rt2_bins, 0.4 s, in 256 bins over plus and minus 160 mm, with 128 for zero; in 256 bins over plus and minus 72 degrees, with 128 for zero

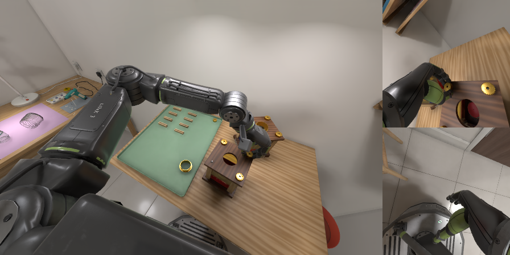R -63 -312 445, 37 52 -77, -37 -67 -64, 96, tips 15 -12 123, 21 106 124, 4 106 125, -13 107 122, -28 104 102. L 390 -98 1016, 0 1 -100, -25 97 1, 17, tips 16 -31 124, 24 -63 125, 6 -64 125, -10 -41 57, -22 -41 51. Base. Head 19 48. Camera 95 24 1424, 63 22 -74, 32 -95 0

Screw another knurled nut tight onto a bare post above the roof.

0 128 128 128 128 128 128 0 128 128 128 128 128 128 128 128 128 128 128 128 128 128 128 129 129 128 128 128 66 249 128 125 127 128 128 128 128 128 128 128 127 128 128 128 128 128 128 128 128 128
